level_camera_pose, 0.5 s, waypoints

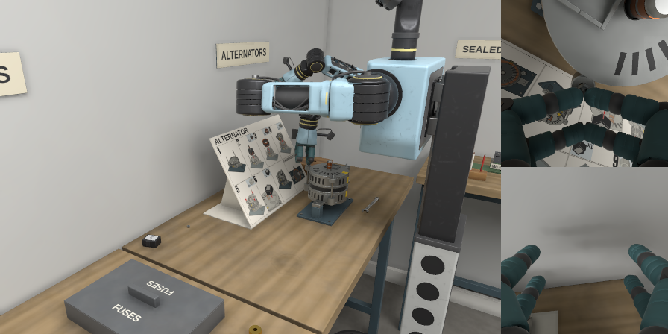R 107 234 1548, -62 61 50, 63 0 78, 87, tips 19 -52 131, 19 52 131, -19 52 131, -19 -52 131. L 174 423 1185, -9 100 0, -5 0 -100, 0, tips 19 8 109, 19 -9 109, -19 -5 107, -19 5 107. Base. Camera 565, 0 34 94, 100 0 0
R527559637438561550563500578087t500500500i500500500m500500500r500500500 L544606546491600500495500400000t500500500i500500500m500500500r500500500 B500500500

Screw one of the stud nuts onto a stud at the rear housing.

Ri500501500r500499500 L545606543491599492571501430015t500508500i500492500m500492501r500508501
